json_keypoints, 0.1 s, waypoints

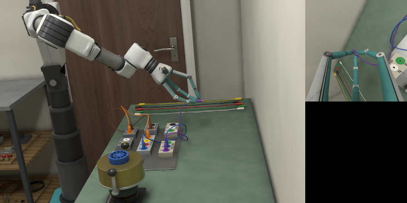R 636 -380 135, 72 -12 -68, -67 13 -73, 9, tips 0 -15 199, 9 3 198, -8 3 198. Base. Camera 516 -1955 664, -3 95 -31, 99 0 -11
{"arm": {"points": [549.4, -365.0, 216.7, 645.7, -381.6, 145.5, 626.0, -377.8, 124.1], "thumb": [0.0, -15.3, 199.3], "index": [8.6, 3.1, 198.1], "middle": [-8.2, 2.8, 198.2]}, "base": [0.0, 0.0, 0.000]}

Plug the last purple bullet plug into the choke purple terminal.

{"arm": {"points": [532.0, -373.2, 235.4, 569.9, -436.6, 140.3, 561.4, -422.2, 129.4], "thumb": [0.0, -15.2, 199.3], "index": [-2.5, 1.0, 194.3], "middle": [3.6, 0.6, 194.3]}, "base": [-0.1, 0.0, 0.000]}
